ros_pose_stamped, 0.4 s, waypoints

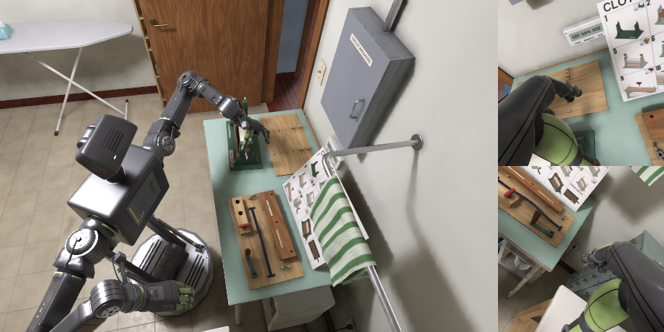R 340 -258 292, 1 0 -100, 82 57 1, 96, tips 15 -12 123, 21 106 124, 4 106 125, -13 107 122, -28 104 102. L 380 407 264, 13 -21 -97, -70 -71 7, 96, tips 15 12 123, 23 -105 124, 6 -106 125, -10 -40 66, -21 -39 60. Base. Camera 595 -357 1212, -17 56 -81, 94 34 3
right_pose: {position: {x: 0.3398, y: -0.2575, z: 0.2920}, orientation: {x: 0.463, y: 0.887, z: 0.002, w: 0.003}}
right_gripper: {position: 0.0960}
right_thumb: {thumb_x: 0.0149, thumb_y: -0.0121, thumb_z: 0.1231}
right_index: {index_x: 0.0211, index_y: 0.1057, index_z: 0.1242}
right_middle: {middle_x: 0.0040, middle_y: 0.1063, middle_z: 0.1253}
right_ring: {ring_x: -0.0125, ring_y: 0.1067, ring_z: 0.1216}
right_little: {little_x: -0.0281, little_y: 0.1044, little_z: 0.1022}
left_pose: {position: {x: 0.3798, y: 0.4067, z: 0.2643}, orientation: {x: 0.920, y: -0.370, z: 0.100, w: 0.076}}
left_gripper: {position: 0.0960}
left_thumb: {thumb_x: 0.0146, thumb_y: 0.0120, thumb_z: 0.1231}
left_index: {index_x: 0.0233, index_y: -0.1053, index_z: 0.1245}
left_middle: {middle_x: 0.0063, middle_y: -0.1064, middle_z: 0.1251}
left_ring: {ring_x: -0.0098, ring_y: -0.0402, ring_z: 0.0660}
left_little: {little_x: -0.0214, little_y: -0.0392, little_z: 0.0597}
base: {forward: 0.0000, left: 0.0000, turn_left: 0.000}

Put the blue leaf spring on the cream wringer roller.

right_pose: {position: {x: 0.3399, y: -0.2577, z: 0.2920}, orientation: {x: 0.463, y: 0.887, z: 0.003, w: 0.004}}
left_pose: {position: {x: 0.4016, y: 0.3828, z: 0.2330}, orientation: {x: 0.893, y: -0.422, z: 0.105, w: 0.111}}
left_thumb: {thumb_x: 0.0148, thumb_y: 0.0116, thumb_z: 0.1232}
left_index: {index_x: 0.0233, index_y: -0.1054, index_z: 0.1246}
left_ring: {ring_x: -0.0098, ring_y: -0.0400, ring_z: 0.0666}
left_little: {little_x: -0.0211, little_y: -0.0390, little_z: 0.0601}
base: {forward: -0.0001, left: -0.0002, turn_left: 0.000}
